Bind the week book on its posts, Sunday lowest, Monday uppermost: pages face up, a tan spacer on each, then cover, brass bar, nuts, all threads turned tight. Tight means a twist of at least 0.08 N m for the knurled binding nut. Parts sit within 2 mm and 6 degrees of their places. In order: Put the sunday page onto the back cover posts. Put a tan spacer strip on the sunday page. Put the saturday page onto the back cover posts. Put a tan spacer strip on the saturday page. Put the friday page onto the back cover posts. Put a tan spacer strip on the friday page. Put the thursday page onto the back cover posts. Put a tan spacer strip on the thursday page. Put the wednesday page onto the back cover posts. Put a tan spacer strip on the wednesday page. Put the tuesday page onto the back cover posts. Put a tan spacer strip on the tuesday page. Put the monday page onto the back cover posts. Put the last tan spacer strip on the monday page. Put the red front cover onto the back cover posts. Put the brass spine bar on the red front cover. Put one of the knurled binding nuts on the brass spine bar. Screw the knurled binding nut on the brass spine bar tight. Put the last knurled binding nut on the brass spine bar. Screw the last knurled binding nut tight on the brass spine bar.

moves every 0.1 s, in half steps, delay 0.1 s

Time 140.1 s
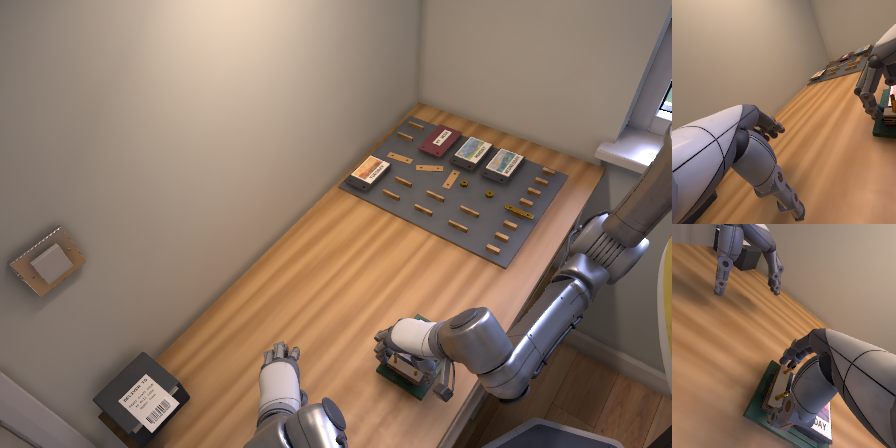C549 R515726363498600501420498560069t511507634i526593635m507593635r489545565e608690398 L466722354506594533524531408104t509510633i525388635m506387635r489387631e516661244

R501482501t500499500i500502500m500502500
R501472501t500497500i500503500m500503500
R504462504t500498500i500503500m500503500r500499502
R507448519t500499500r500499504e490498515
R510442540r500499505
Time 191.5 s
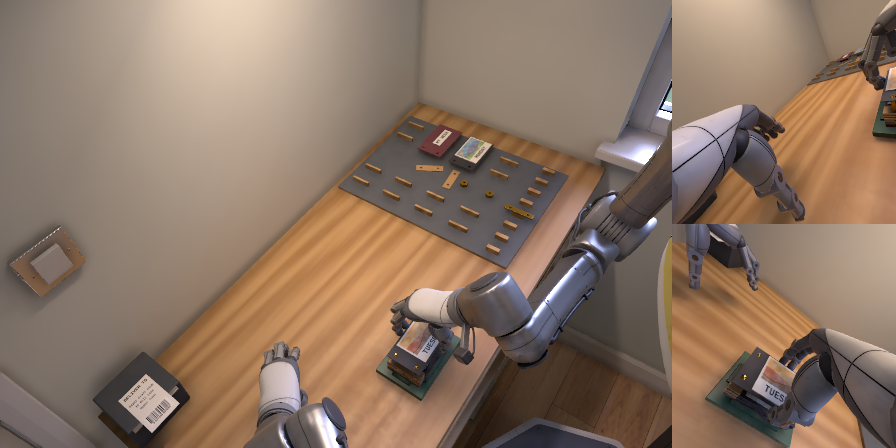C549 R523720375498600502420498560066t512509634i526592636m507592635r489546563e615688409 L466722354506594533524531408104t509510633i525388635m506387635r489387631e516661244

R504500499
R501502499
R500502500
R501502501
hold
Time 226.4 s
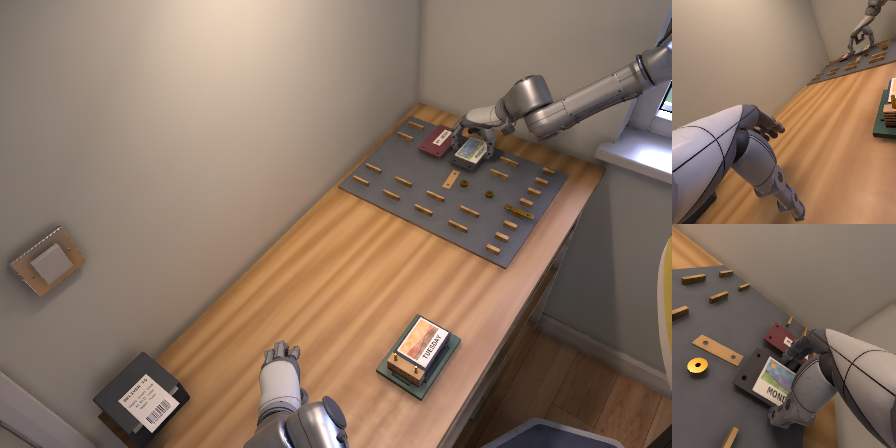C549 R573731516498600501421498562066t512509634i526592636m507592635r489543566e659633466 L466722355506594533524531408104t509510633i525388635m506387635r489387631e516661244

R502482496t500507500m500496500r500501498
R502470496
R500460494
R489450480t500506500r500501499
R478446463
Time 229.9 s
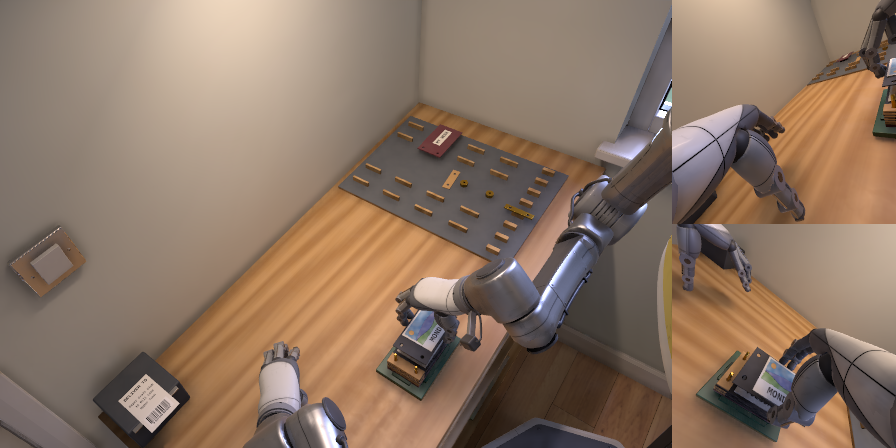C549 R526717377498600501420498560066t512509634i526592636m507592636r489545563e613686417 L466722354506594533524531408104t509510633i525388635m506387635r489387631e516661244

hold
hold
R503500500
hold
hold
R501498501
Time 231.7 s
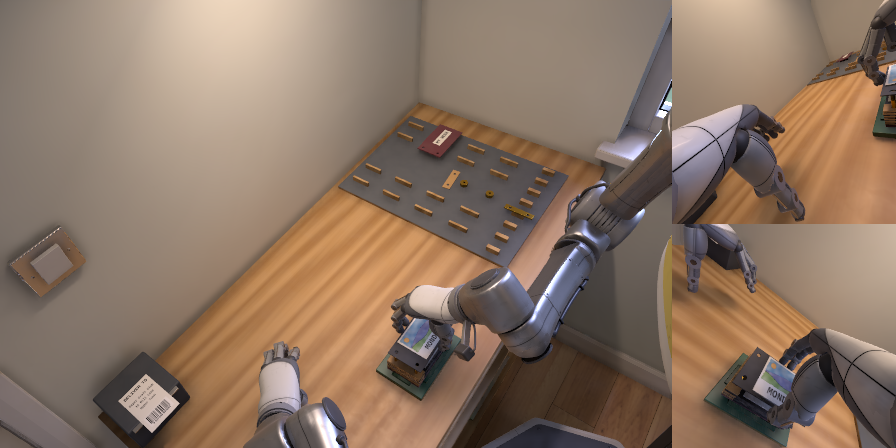C549 R523718374498600502420497560066t512509634i526592636m507592636r489545563e611687414 L466722354506594533524531408104t509510633i525388635m506387635r489387631e516661244

hold
R503502500
R501502499
R501500501
R501500504
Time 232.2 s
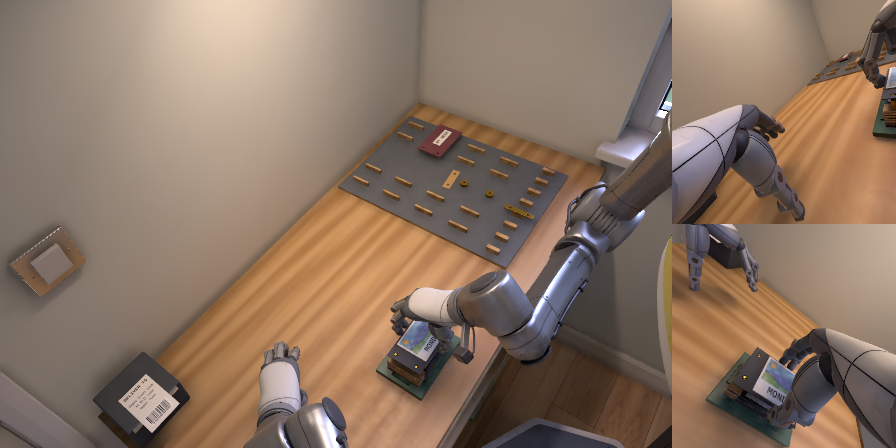C549 R523719374498600502420498560066t512509634i526592636m507592636r489545563e611687414 L466722354506594533524531408104t509510633i525388635m506387635r489387631e516661244

R504500502
hold
R504500499
R501502499
R500502500
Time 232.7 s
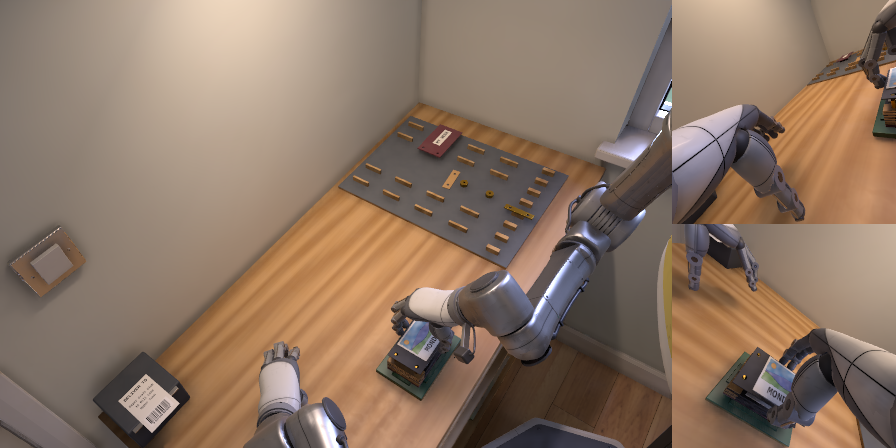C549 R523720374498600501420498560066t512509634i526592636m507592636r489545563e611687414 L466722354506594533524531408104t509510633i525388635m506387635r489387631e516661244

hold
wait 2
R503500500
R501502499
R501502501
R503500503
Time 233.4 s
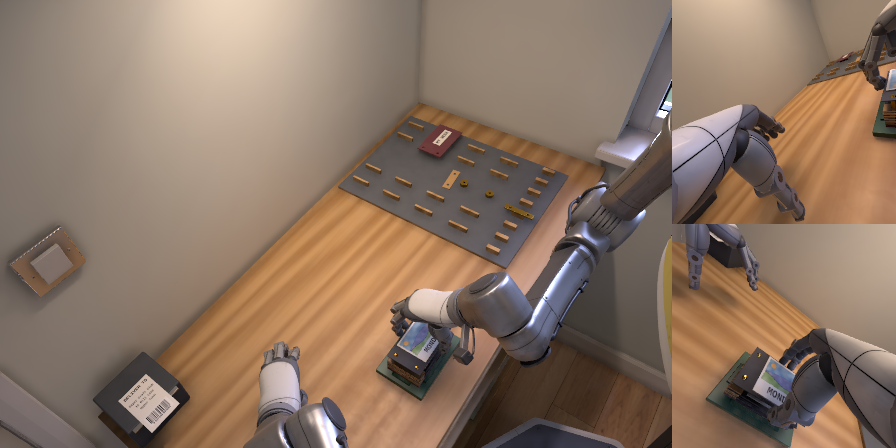C549 R523720374498600501420498560066t512509634i526592636m507592636r489545563e611687414 L466722354506594533524531408104t509510633i525388635m506387635r489387631e516661244

hold
R506500500
R504500499
R500502500
hold
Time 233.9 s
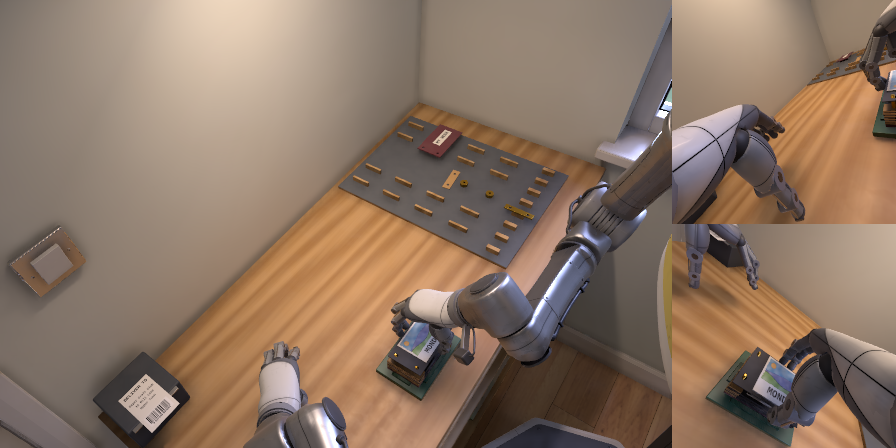C549 R524721374498600501420498560066t512509634i526592636m507592636r489545563e612687414 L466722354506594533524531408104t509510633i525388635m506387635r489387631e516661244

R501502501
R503502500
R503502500
R503502500
R503504500e496498507
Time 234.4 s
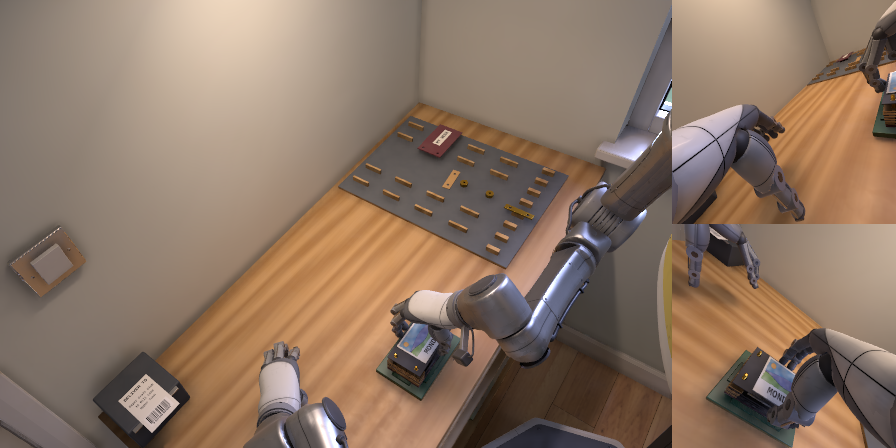C549 R523722374498600501420498560066t512509634i526592636m507592636r489545563e612687414 L466722354506594533524531408104t509510633i525388635m506387635r489387631e516661244

R503506500
R501508501
R501508501
R503506500
hold
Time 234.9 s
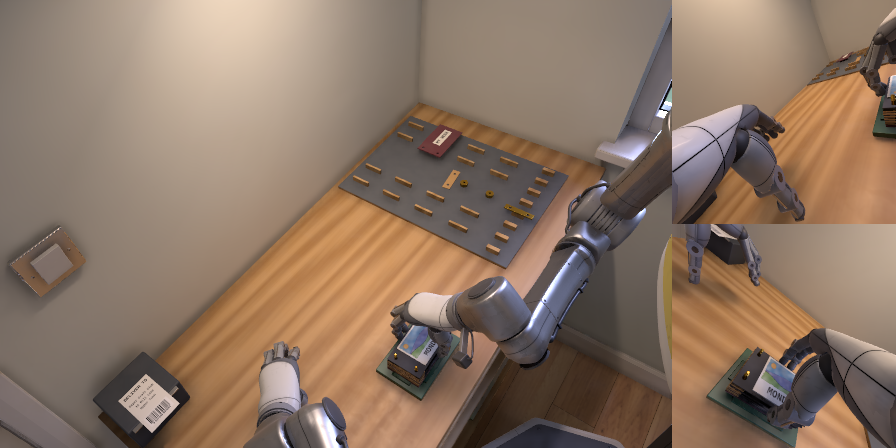C549 R523724374498600501420498560066t512509634i526592636m507592636r489545563e612687415 L466722354506594533524531408104t509510633i525388635m506387635r489387631e516661244

R503500500
hold
hold
Rt501505500i500498500m499497499
R501496501t500502500i500499500m500499500
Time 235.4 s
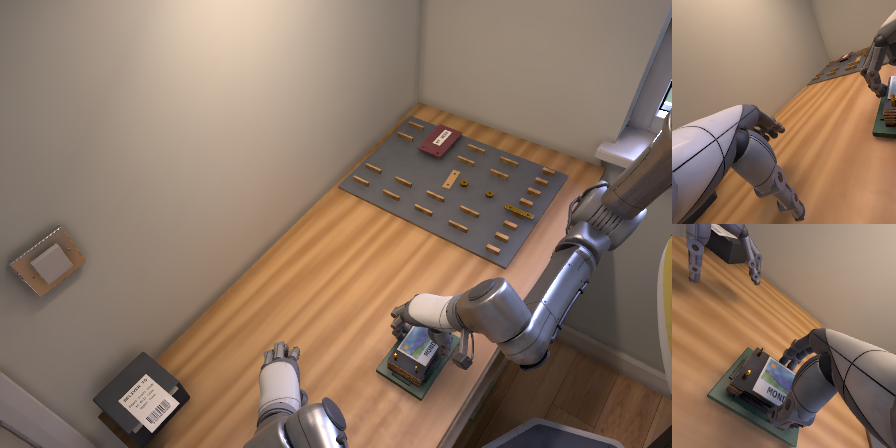C549 R524724374498600501420498560066t512509634i526592636m507592635r489545563e612687415 L466722354506594533524531408104t509510633i525388635m506387635r489387631e516661244

Rt500499500i500501500m500501500
R503494500
R503488500t500499500i500501500m500501500
R503482500t500499500i500502500m500501500
R500472500t500497500i500503500m500503500
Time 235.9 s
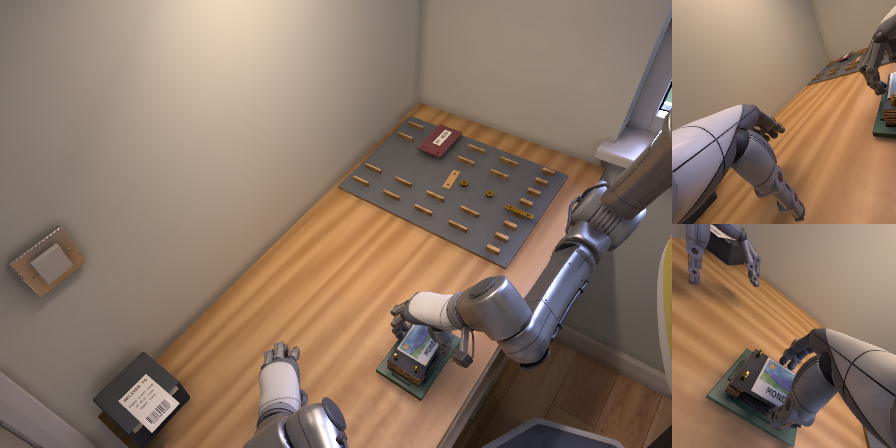C549 R524722374498600501420498560070t512508634i526594636m507593635r489545563e612687414 L466722354506594533524531408104t509510633i525388635m506387635r489387631e516661244

R500462500t500498500m500504500r500499503
R503456500m500503500r500499505e484498501
R503458500i500501500m500501500r500499506e483496502
R503474500r500499505
hold
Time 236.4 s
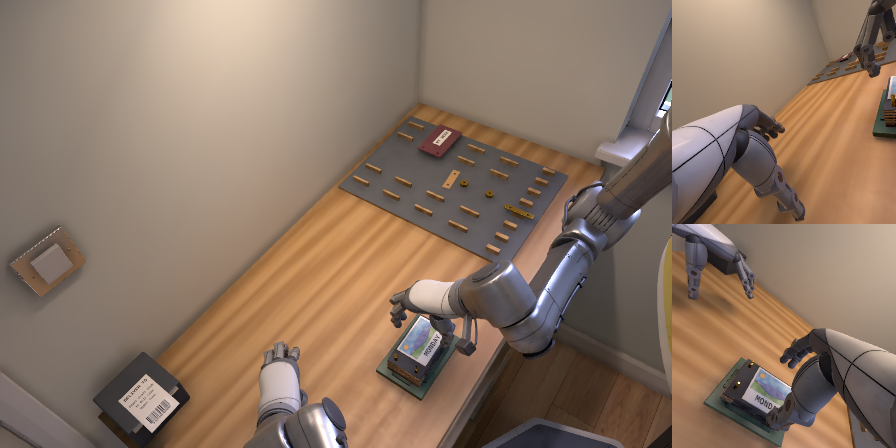C549 R524712374498600501420498560075t511506634i526596636m507597635r489544569e609686414 L466722354506594533524531408104t509510633i525388635m506387635r489387631e516661244

Rr500500502
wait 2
Rt500498500i499503500m499494499
Rt499493500i496508500m498476490
Rt498488500i493512500m499455467
Rt498487499i493511499m501460452
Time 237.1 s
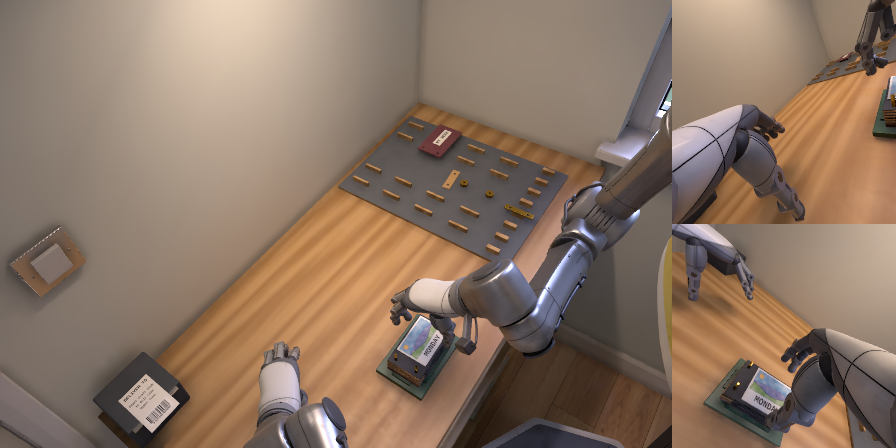C549 R524712374498600501420498560072t510498634i522606636m505568622r489544571e609686414 L466722354506594533524531408104t509510633i525388635m506387635r489387631e516661244

Ri495507498m502479459
hold
Rm500499493
hold
R503498503500498500500t500504501i499500500m500500499
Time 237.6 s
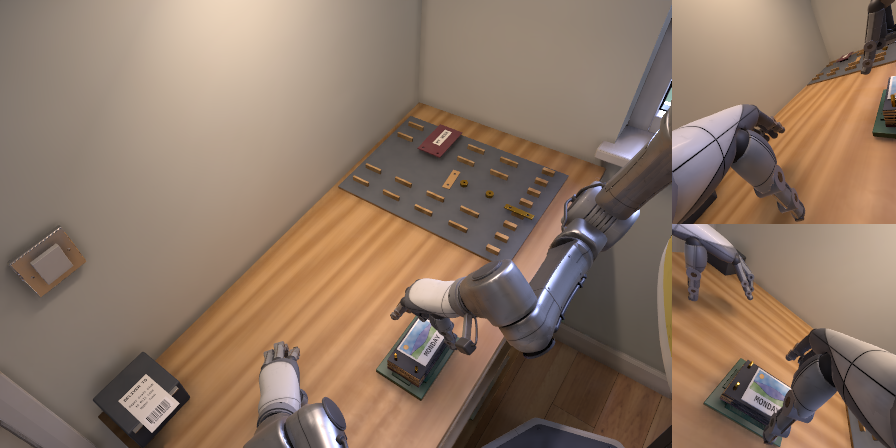C549 R524712374498600501420498560072t509490633i517609635m507547581r489544571e609686414 L466722354506594533524531408104t509510633i525388635m506387635r489387631e516661244

R506498521500492500500t501507501i499496500
R513502543500484500500t502510500i500493500
R519506564500476500500t502510500i500491500
R523506577500470500500t502509500i500491500e547456605
R526504586500466500500t502509497i500490497e550440617
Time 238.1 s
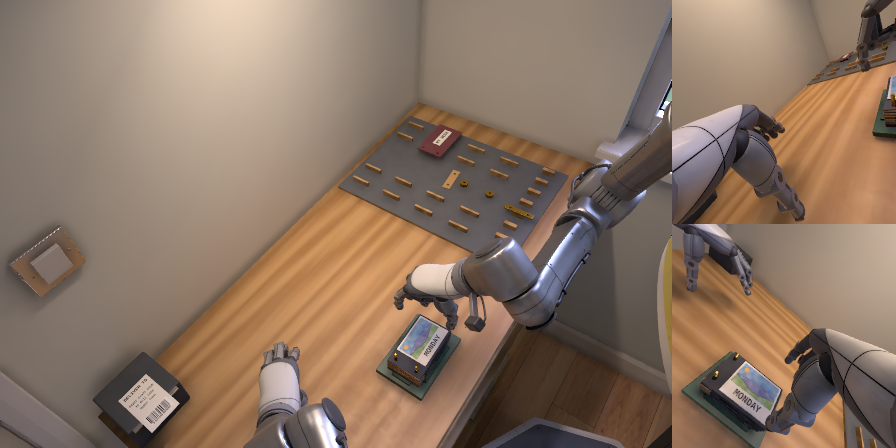C549 R527714389498600502409498542051t511505634i516597636m507547580r489544571e617680431 L466722354506594533524531408104t509510633i525388635m506387635r489387631e516661244

R526504591500464500500t501507499i500495500e556426618
R527506593499464499500t501518498i501483499m500500498r500500498e558414611
R529506591497464500500t501502497i500498497m499500500r500499500e554404603
R527506590499464501500t500507498i500493499m500500499r500500499
R526506591500464500500t500515497i501487498m500500497r500501497
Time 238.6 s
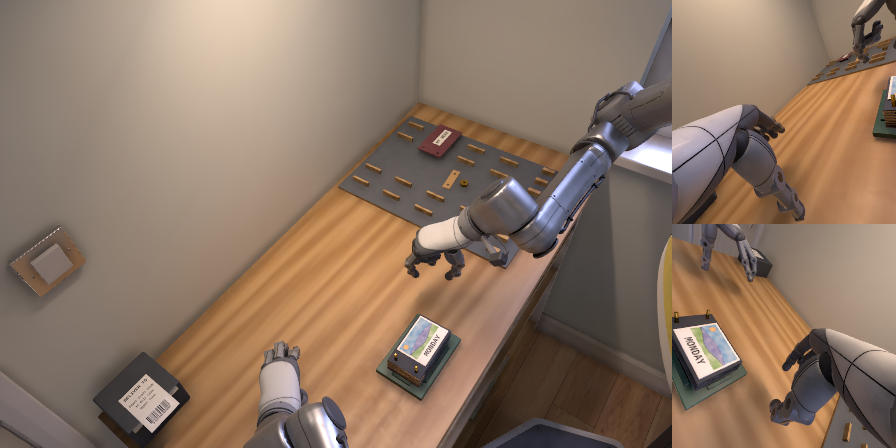C549 R534716414499600501400498509032t514518630i517585633m506547579r489543570e632657459 L466722354506594533524531408104t509510633i525388635m506387635r489387631e516661244

R526506591500464500500t499497500i500503500m500500501r500500501
R526506591500464500500t499502499i500499498m500500499r501500500
R526506591500464500500t499506498i501493497m500500497r500500498
R526506588500464500500t500512497i501487497
R526506588499464499500t498488501i499511500m500500503r500500502
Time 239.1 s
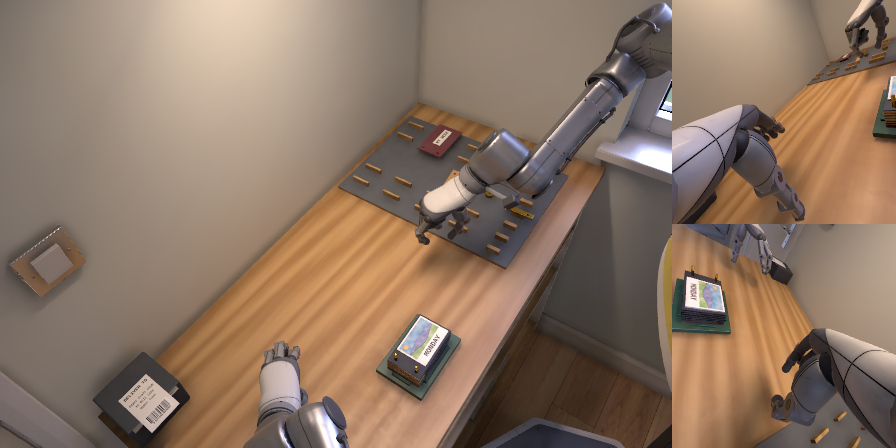C549 R541718437499600501402499478015t515528629i518573630m507547575r489544567e637629475 L466722355506594533524531408104t509510633i525388635m506387635r489387631e516661244

R526506588499464499500t497486503i499513501
R523506583500466500500t499492499i500503493
R522504578500468500500t502504492i500497492
R520504577500470500500t500499496i499502497
R522502578500470500500t499494501i499509505e411426513
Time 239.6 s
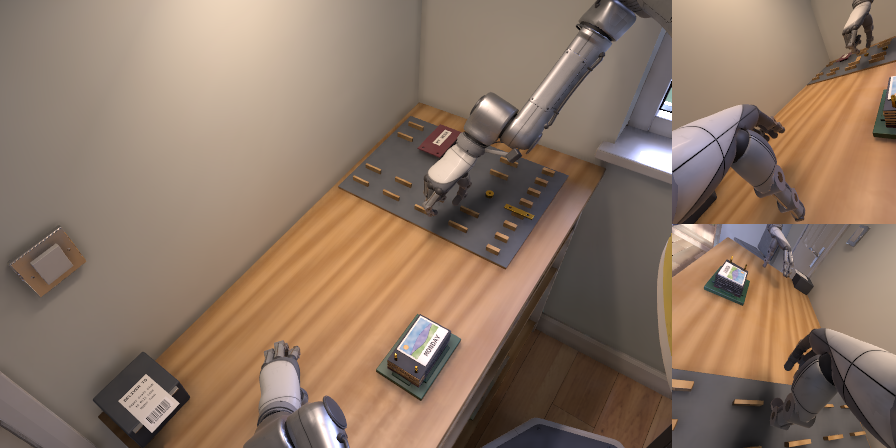C549 R547720460498600500414498449029t514519625i517582624m506547580r490544571e624604482 L466722355506594533524531408104t509510633i525388635m506387635r489387631e516661244

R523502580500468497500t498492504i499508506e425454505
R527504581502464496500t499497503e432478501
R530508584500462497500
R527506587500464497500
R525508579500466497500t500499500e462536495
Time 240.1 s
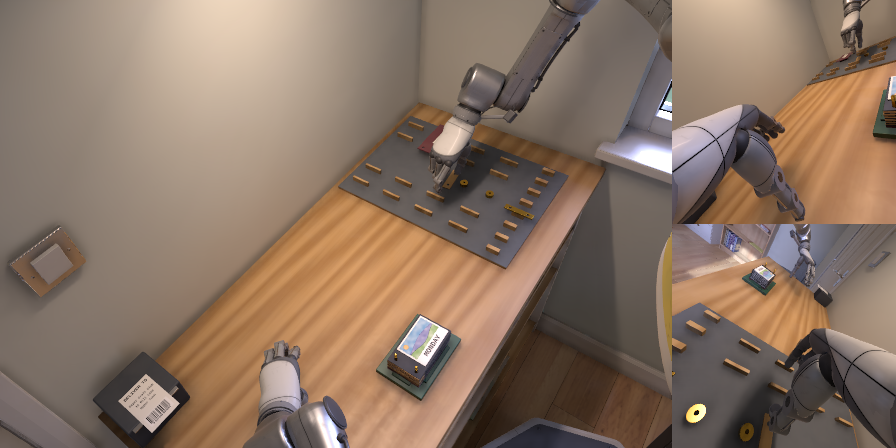C549 R553721484499600500435499424040t513513630i516590630m506547580r490544571e609599483 L466722355506594533524531408104t509510633i525388635m506387635r489387631e516661244

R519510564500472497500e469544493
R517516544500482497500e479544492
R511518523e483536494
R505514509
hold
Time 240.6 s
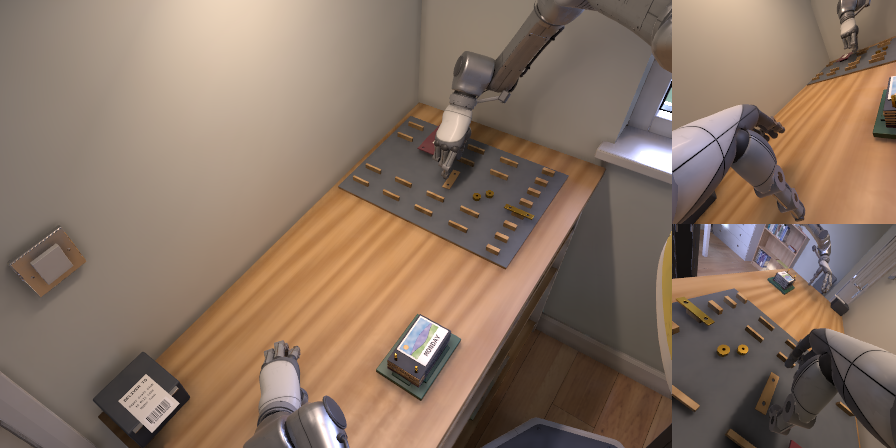C549 R556725495500600499447499415041t513511630i516590630m506547580r490544571e605607481 L466722355506594533524531408104t509510633i525388635m506387635r489387631e516661244

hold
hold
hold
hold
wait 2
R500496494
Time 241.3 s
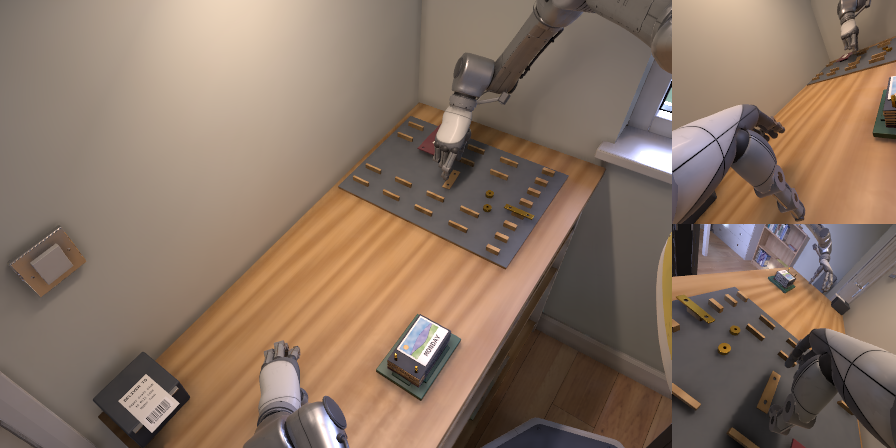C549 R557725495500600500447500415041t513511630i516590630m506547580r490544571e605608481 L466722355506594533524531408104t509510633i525388635m506387635r489387631e516661244

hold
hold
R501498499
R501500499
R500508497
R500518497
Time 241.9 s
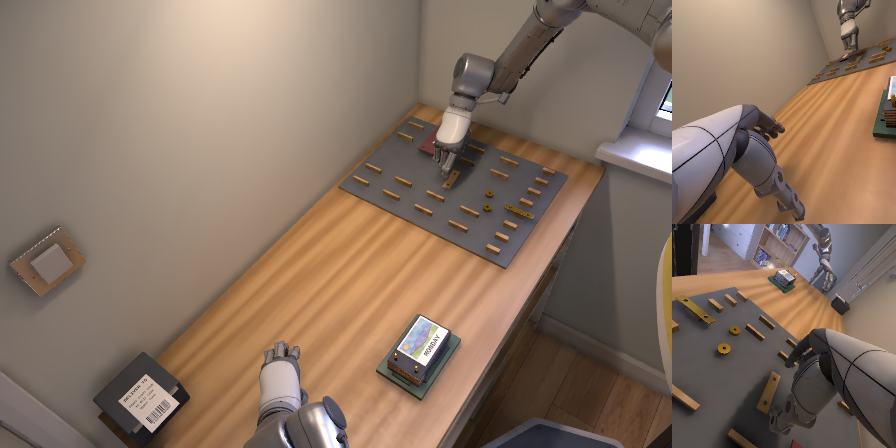C549 R556726495500600500447500415041t513511630i516590630m506547580r490544571e605608481 L466722355506594533524531408104t509510633i525388635m506387635r489387631e516661244

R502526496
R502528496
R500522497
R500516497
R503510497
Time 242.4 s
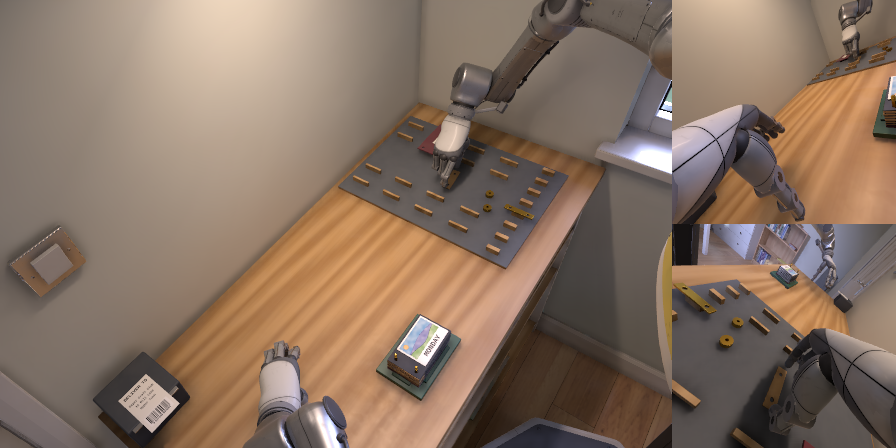C549 R556733495500600499447500415041t513511630i516590630m506547580r490544571e603615480 L466722355506594533524531408104t509510633i525388635m506387635r489387631e516661244

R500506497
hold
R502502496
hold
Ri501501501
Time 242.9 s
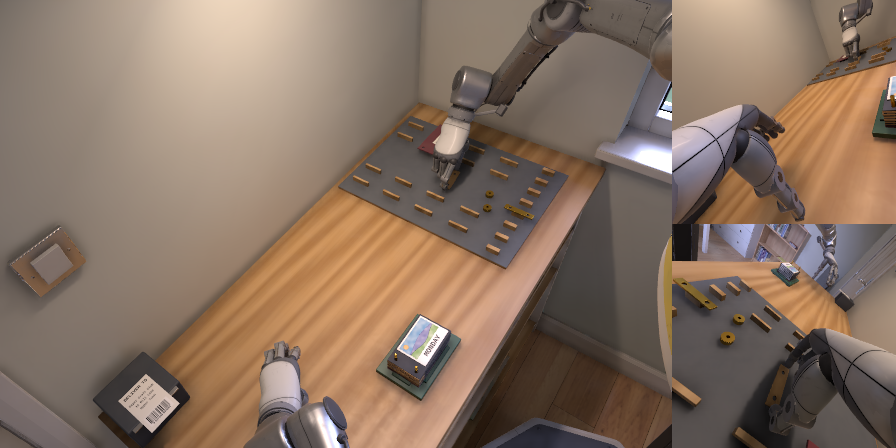C549 R556734495500600500447500415041t513511629i516590630m506547580r490544571e603616480 L466722355506594533524531408104t509510633i525388635m506387635r489387631e516661244

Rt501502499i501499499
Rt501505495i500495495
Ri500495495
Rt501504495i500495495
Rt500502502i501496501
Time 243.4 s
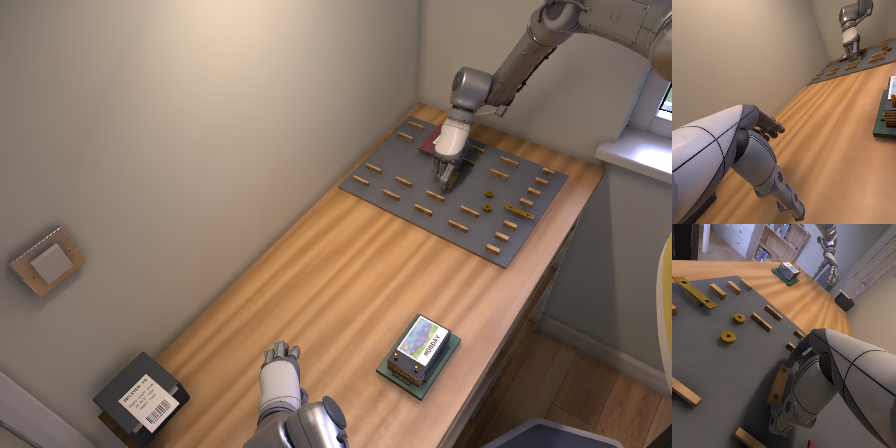C549 R556734495500600500447500415037t514514625i516589625m506547580r490544571e603616479 L466722355506594533524531408104t509510633i525388635m506387635r489387631e516661244

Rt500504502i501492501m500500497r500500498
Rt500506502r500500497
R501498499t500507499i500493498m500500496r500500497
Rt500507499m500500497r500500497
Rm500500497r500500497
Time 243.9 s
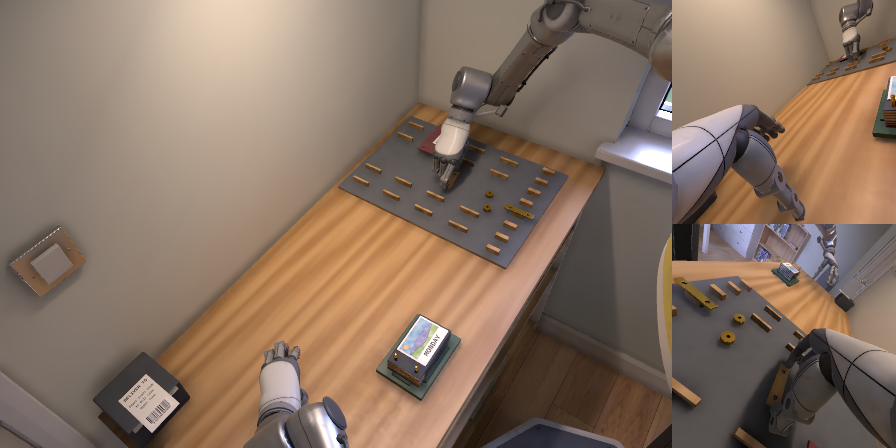C549 R556734495500600500447500415037t513514627i516587627m506547576r490544567e603616479 L466722354506594533524531408104t509510633i525388635m506387635r489387631e516661244

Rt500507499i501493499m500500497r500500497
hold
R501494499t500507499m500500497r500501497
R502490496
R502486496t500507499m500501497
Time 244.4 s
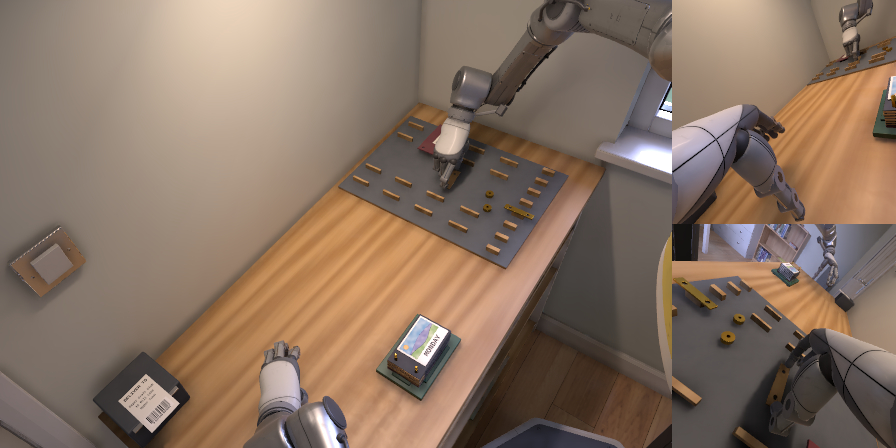C549 R556733495500600500447500415037t513514627i516587627m507547571r490545563e603615480 L466722355506594533524531408104t509510633i525388635m506387635r489387631e516661244

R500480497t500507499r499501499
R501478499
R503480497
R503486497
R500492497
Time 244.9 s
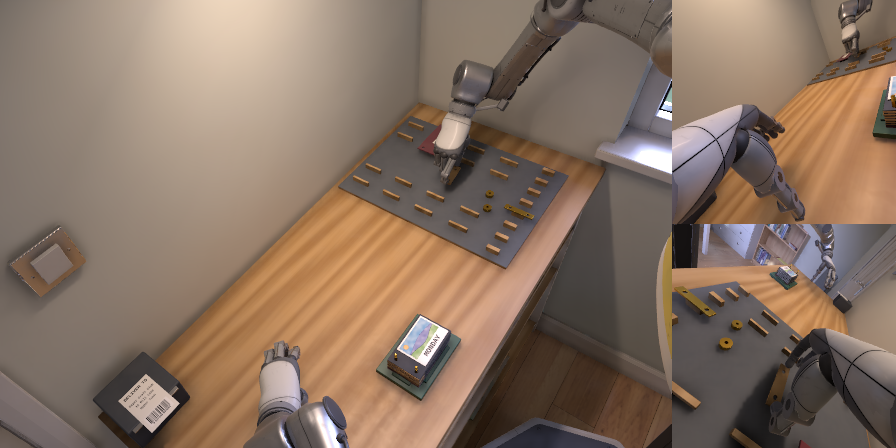C549 R556729495500600500447500415037t513514627i516587627m507548569r489546562e604611481 L466722355506594533524531408104t509510633i525388635m506387635r489387631e516661244

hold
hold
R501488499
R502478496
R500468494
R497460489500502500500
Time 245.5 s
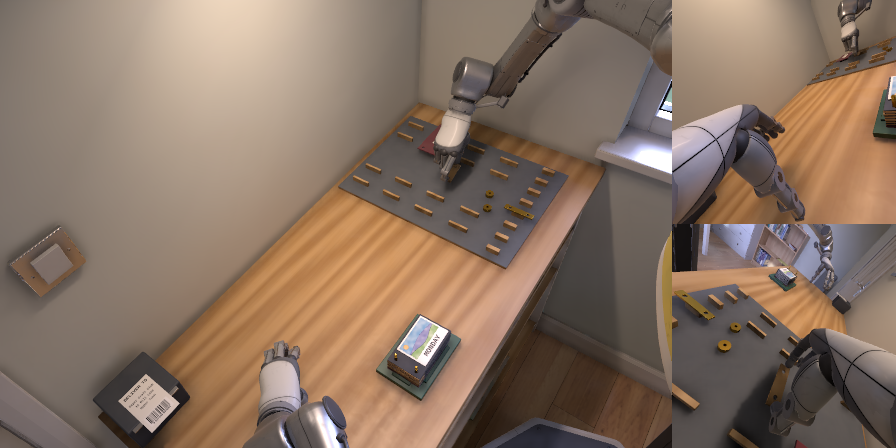C549 R556726495500600500447500415037t513514627i516587627m507548569r489546562e605608482 L466722355506594533524531408104t509510633i525388635m506387635r489387631e516661244

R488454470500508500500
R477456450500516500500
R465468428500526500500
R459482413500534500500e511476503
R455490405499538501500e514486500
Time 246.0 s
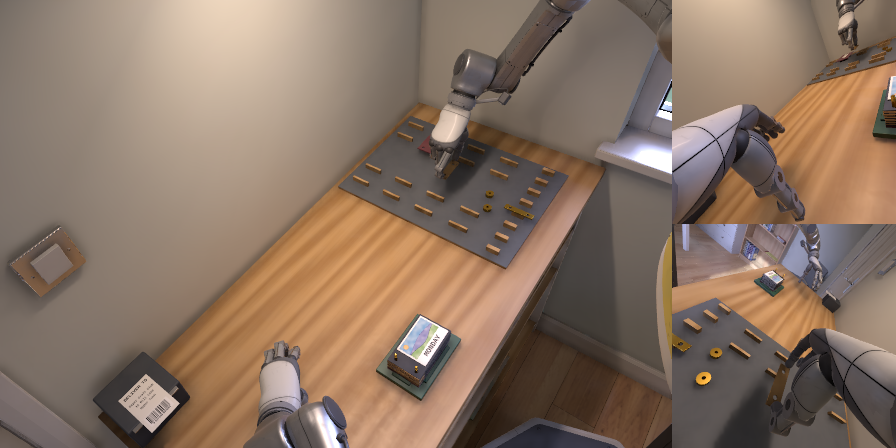C549 R550717482500600501434501424037t513514627i516587627m507548569r489546562e610596483 L467722355506594533524531408104t509510633i525388635m506387635r489387631e516661244

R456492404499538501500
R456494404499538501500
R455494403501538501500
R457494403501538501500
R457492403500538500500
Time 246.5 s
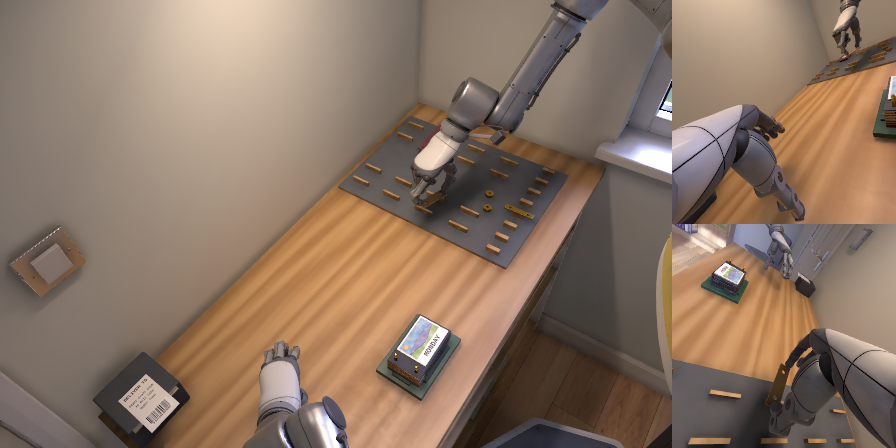C549 R537716457501600500412501452037t513514627i516587627m507548569r489546562e619605483 L466722355506594533524531408104t509510633i525388635m506387635r489387631e516661244

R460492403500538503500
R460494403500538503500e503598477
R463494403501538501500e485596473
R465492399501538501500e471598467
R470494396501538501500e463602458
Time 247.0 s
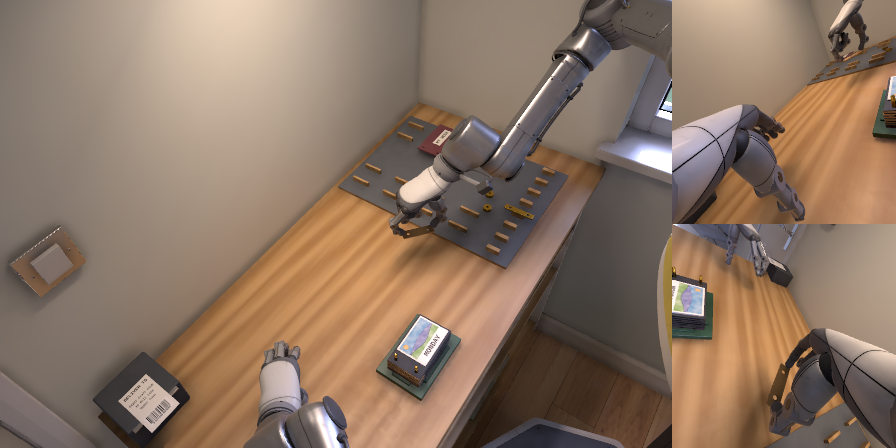C549 R526714431501600500401501486037t513514627i516587627m507548569r489546562e618630476 L466722355506594533524531408104t509510633i525388635m506387635r489387631e516661244

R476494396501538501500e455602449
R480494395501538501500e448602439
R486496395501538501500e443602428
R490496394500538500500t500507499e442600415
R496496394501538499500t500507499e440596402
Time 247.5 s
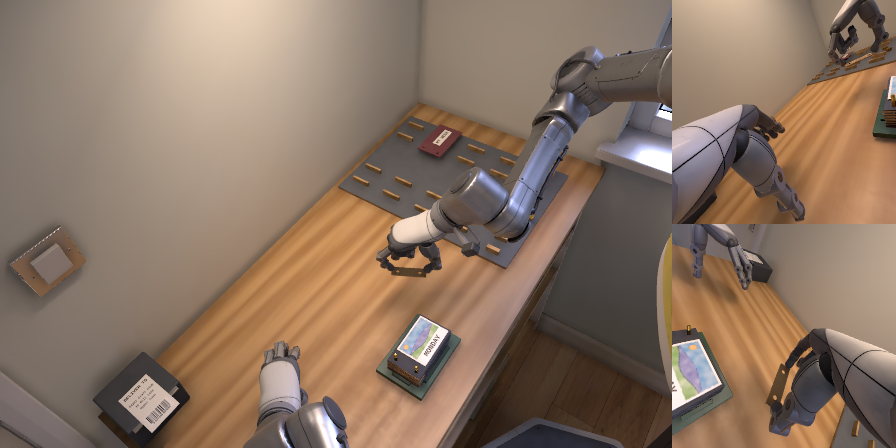C549 R520712403500600499403500523037t513514627i516587627m507548569r489546562e606657459 L466722354506594533524531408104t509510633i525388635m506387635r489387631e516661244

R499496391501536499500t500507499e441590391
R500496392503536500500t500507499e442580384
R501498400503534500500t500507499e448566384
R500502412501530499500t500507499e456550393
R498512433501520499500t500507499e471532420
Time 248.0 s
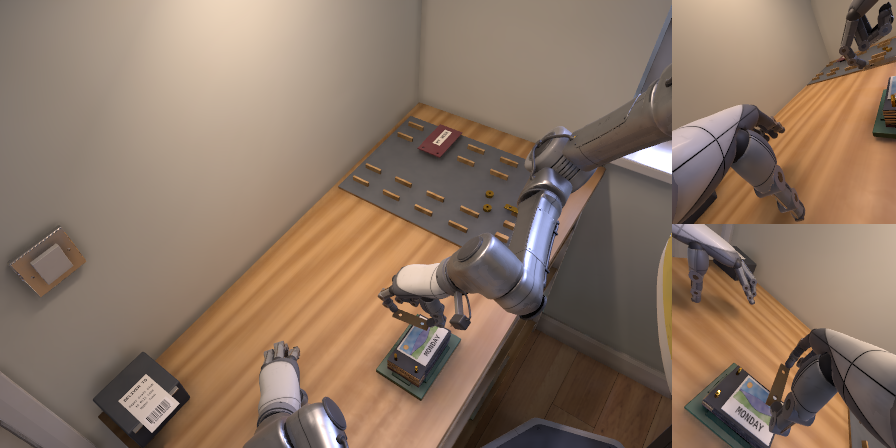C549 R519711374500600500417500556037t513514627i516587627m507548569r489546562e592677430 L466722354506594533524531408104t509510633i525388635m506387635r489387631e516661244

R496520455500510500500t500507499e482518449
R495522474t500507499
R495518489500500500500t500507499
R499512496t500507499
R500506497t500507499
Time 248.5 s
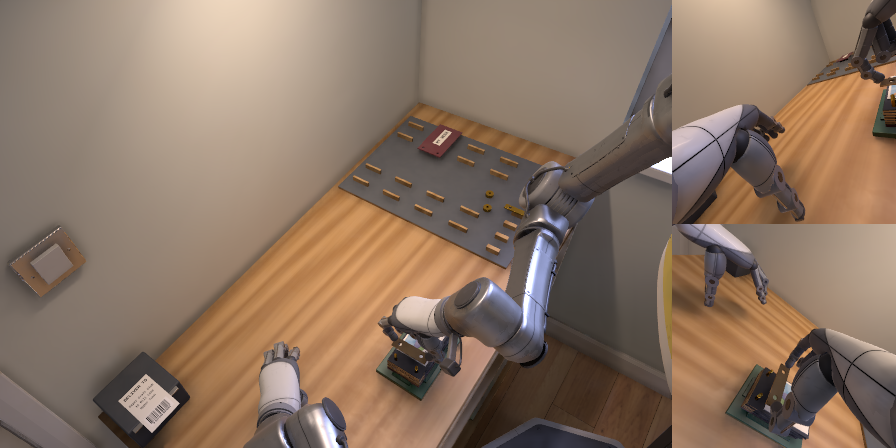C549 R518716367500600500420500560037t513514627i516587627m507548569r489546562e590679421 L466722354506594533524531408104t509510633i525388635m506387635r489387631e516661244

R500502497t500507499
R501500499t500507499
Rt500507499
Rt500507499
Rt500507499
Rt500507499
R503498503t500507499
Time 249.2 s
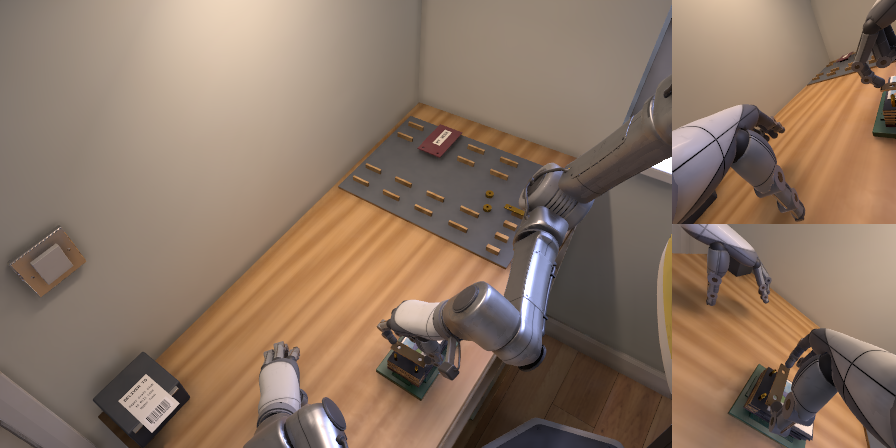C549 R517717366500600500420500560037t513514627i516587627m507548569r489546562e590680421 L466722354506594533524531408104t509510633i525388635m506387635r489387631e516661244

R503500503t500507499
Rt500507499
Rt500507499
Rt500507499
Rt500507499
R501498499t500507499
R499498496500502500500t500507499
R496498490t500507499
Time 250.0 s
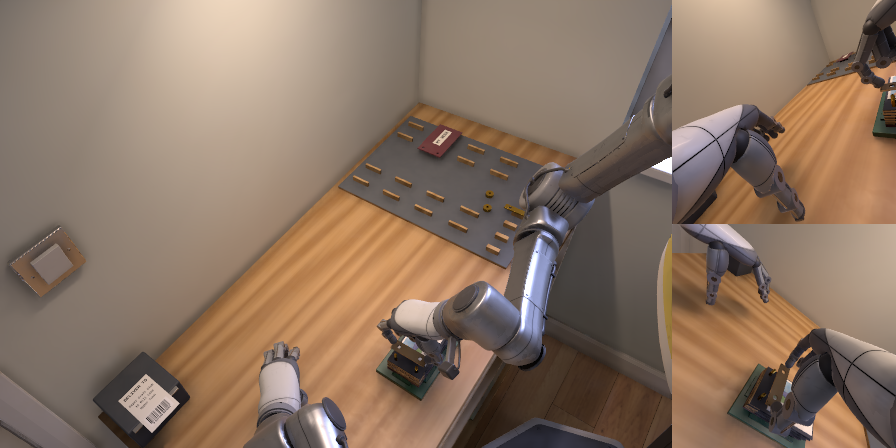C549 R517717366500600500420500560037t513514627i516587627m507548569r489546562e590680421 L466722354506594533524531408104t509510633i525388635m506387635r489387631e516661244

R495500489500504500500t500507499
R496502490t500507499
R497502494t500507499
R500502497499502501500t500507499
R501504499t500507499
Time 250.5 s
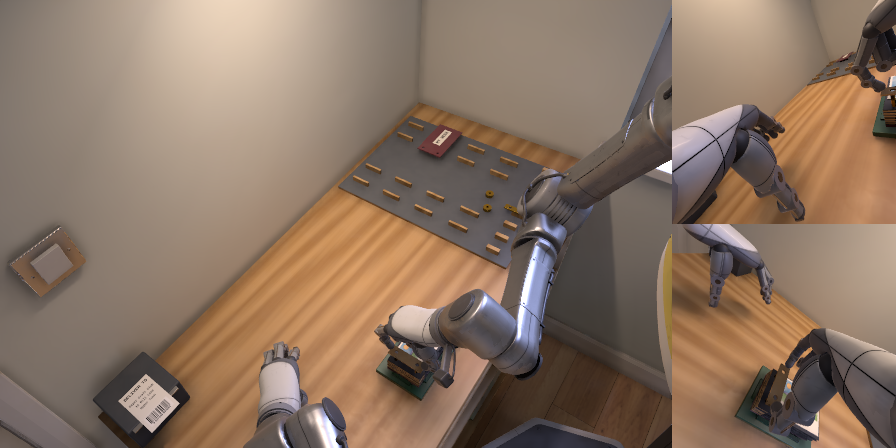C549 R516718364500600500421500562037t513514627i516587627m507548569r489546562e588680418 L466722354506594533524531408104t509510633i525388635m506387635r489387631e516661244

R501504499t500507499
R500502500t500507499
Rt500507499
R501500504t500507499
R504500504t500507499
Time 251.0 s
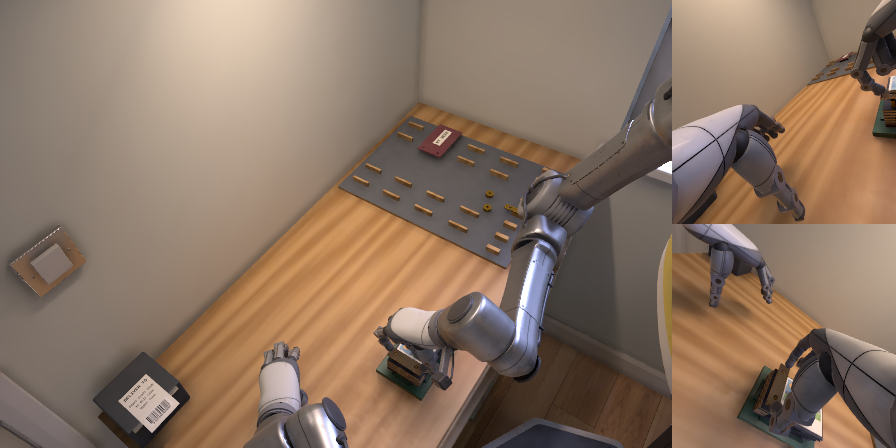C549 R515719364500600500422500562037t513514627i516587627m507548569r489546562e589681418 L466722354506594533524531408104t509510633i525388635m506387635r489387631e516661244

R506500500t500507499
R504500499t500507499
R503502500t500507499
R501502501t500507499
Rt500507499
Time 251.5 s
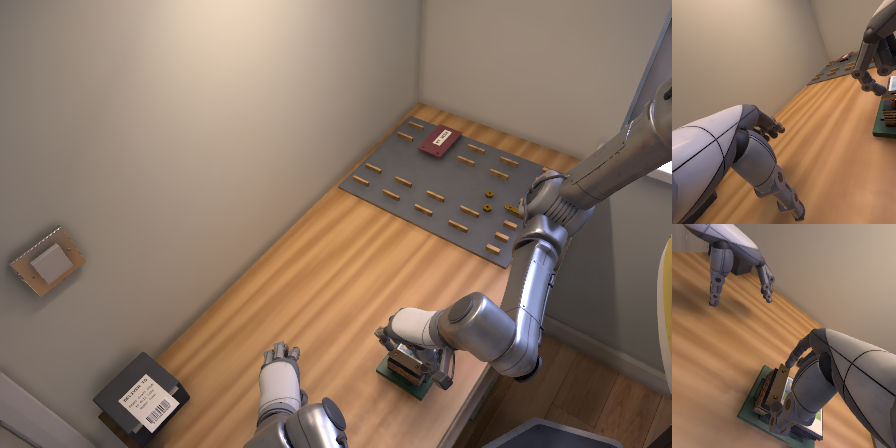C549 R516719364500600500422500562037t513514627i516587627m507548569r489546562e589681418 L466722354506594533524531408104t509510633i525388635m506387635r489387631e516661244

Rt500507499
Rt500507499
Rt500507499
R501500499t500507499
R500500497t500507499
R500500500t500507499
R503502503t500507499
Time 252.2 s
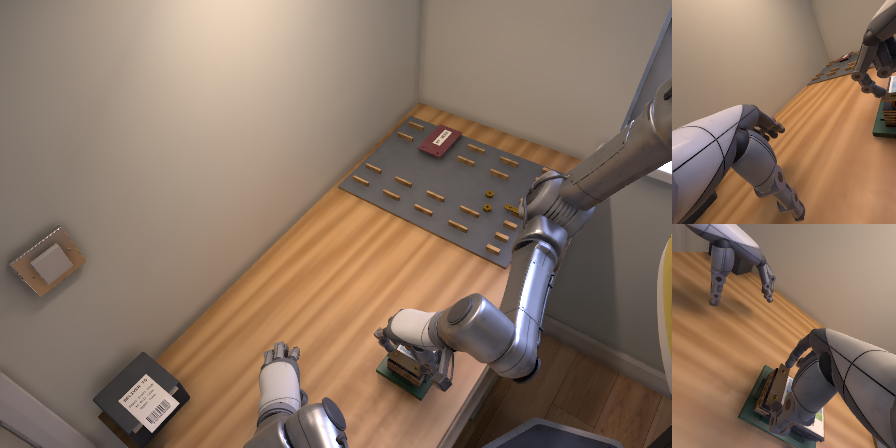C549 R515720364500600500422500562037t513514627i516587627m507548569r489546562e589681417 L466722354506594533524531408104t509510633i525388635m506387635r489387631e516661244

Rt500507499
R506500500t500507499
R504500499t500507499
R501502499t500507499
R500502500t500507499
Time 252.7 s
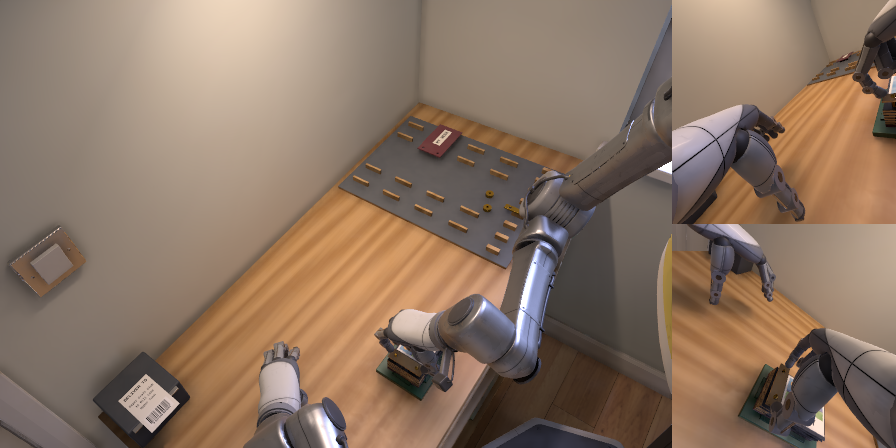C549 R516720364500600500422500562037t513514627i516587627m507548569r489546562e589681417 L466722354506594533524531408104t509510633i525388635m506387635r489387631e516661244

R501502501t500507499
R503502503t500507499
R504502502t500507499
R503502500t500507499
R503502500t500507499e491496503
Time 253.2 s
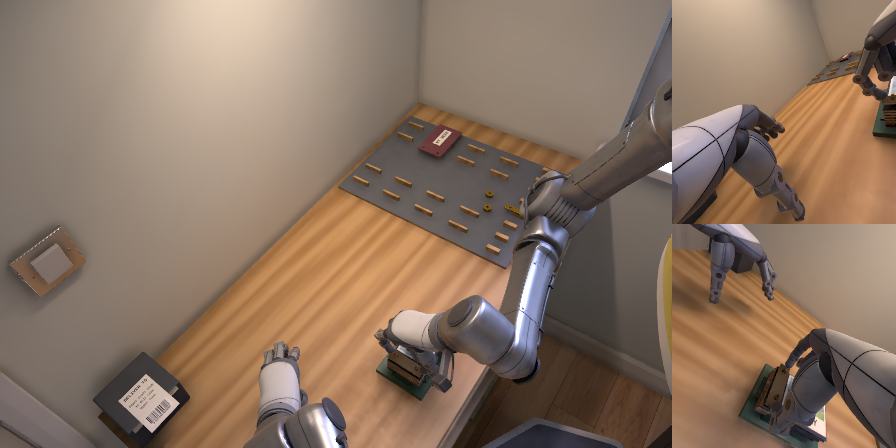C549 R516721364500600500422500562037t513514627i516587627m507548569r489546562e590681417 L466722354506594533524531408104t509510633i525388635m506387635r489387631e516661244

R501504501t500507499
R501508501t500507499
R503506500t500507499
Rt500507499
Rt500507499
